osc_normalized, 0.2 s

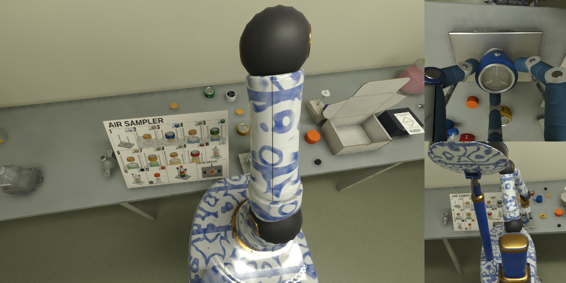R 324 -88 68, 0 0 -100, 43 90 0, 52, tips 0 -33 146, 31 18 146, -30 17 146. Base. Head -6 60. Camera 6 144 780, 50 -5 -87, -10 -99 0

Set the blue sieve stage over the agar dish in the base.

[0.000, 0.001, -0.088, 0.000, 0.000, 0.000, 0.47, 0.000, 0.000, 0.000, 0.000, 0.000, 0.000, 0.000, 0.000, 0.000, 0.000, 0.000, 0.000, 0.000, 0.000]
